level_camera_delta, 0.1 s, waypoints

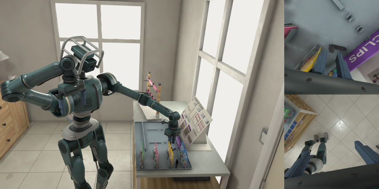R -304 424 844, 0 100 -1, -52 0 -85, 110. L 237 855 1182, 0 100 0, 83 0 56, 23. Base. Camera 933, 1 38 92, 100 -3 0

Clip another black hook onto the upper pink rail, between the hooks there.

R500500500501500500500 L500522500500501500500
